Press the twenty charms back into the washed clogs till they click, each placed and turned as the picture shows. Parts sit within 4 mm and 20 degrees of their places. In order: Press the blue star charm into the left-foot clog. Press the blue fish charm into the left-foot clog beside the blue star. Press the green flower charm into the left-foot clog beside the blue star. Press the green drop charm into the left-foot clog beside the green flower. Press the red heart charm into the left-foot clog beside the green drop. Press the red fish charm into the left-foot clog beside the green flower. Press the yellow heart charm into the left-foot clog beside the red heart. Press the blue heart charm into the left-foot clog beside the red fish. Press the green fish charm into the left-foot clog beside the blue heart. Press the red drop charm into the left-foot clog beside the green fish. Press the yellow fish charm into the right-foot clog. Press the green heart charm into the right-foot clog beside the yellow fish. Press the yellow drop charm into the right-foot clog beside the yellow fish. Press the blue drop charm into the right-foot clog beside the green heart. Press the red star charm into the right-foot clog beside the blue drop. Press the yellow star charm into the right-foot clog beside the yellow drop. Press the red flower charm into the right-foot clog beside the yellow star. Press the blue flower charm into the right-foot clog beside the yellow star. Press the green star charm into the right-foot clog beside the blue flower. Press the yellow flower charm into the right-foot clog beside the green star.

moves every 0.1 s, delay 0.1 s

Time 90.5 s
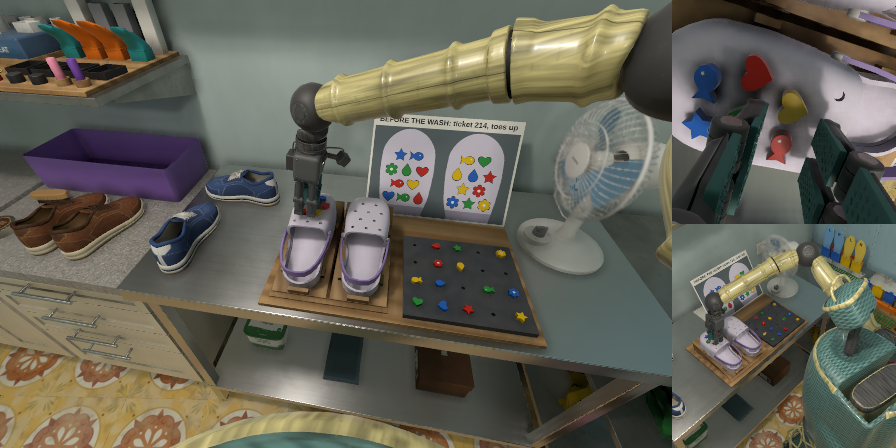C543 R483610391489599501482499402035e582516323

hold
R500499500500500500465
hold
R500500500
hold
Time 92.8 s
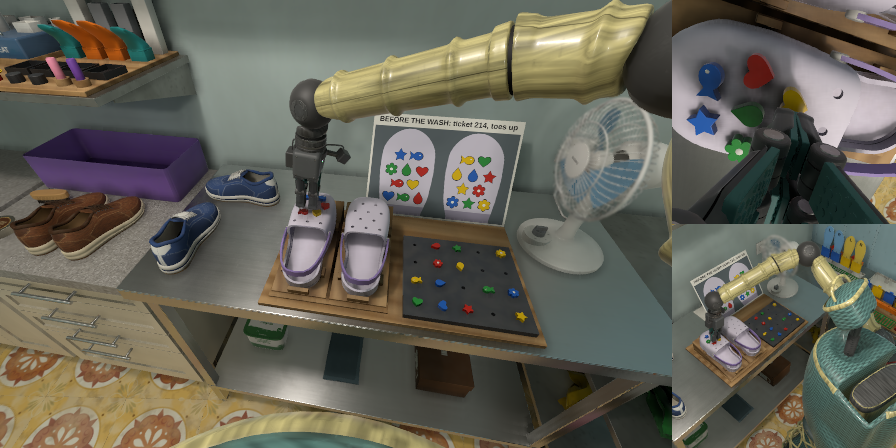C543 R484608391489599502482500402000e582515322

R518497490499508494535
R536494480497516489500
R545491473498521492500e517469475
R549493471499523497500e532474471
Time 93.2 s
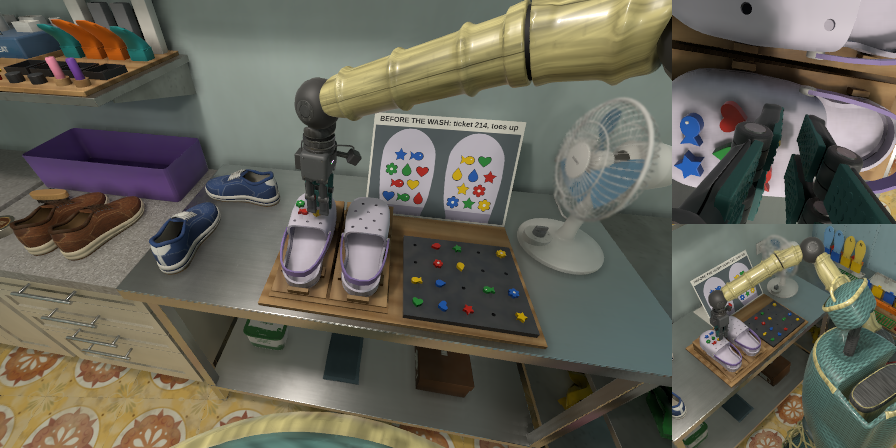C543 R494607385499600500467500406027e582508318

R552496471499524500500e536475468
R552497470499525500500e535476466
R550498469499525500500e533478466
R550501469499524500500e531480465
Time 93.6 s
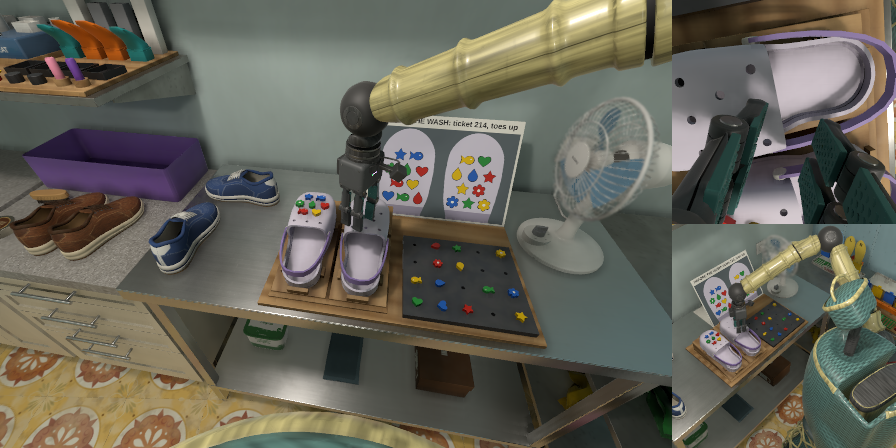C543 R515605372499600501435500424035e596497304

R552505470499524499500e528483466
R552509471499524499500e526485466
R549514471499524500500e524488469
R547518472499524500500e520490472
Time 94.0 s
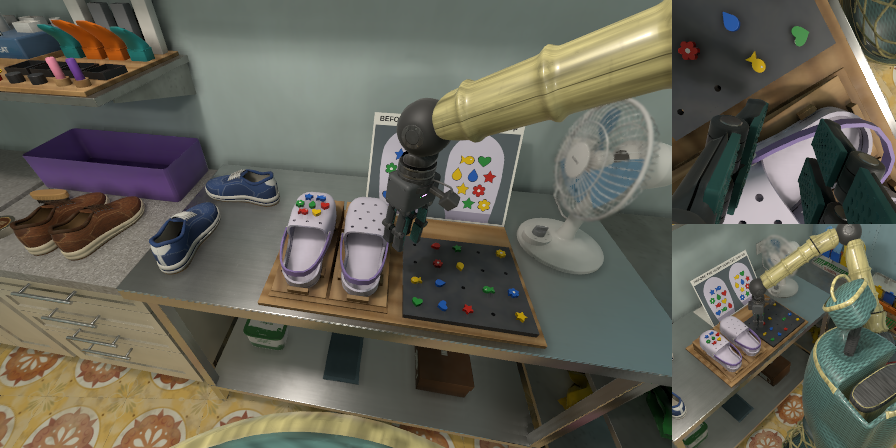C543 R540609358499600500410499456035e612488285

R544526474499524499500e514493479
R539533476499524499500e509496487
R529538482500522499500e500499499
R520539488500519499500
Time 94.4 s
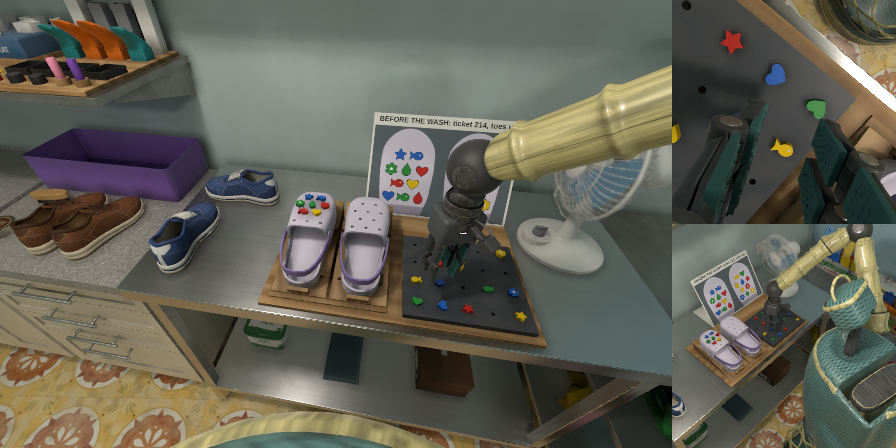C543 R557623348499600500401499490035e616486280

R510533494500515500500
R503524498500511500500
R501513499
hold
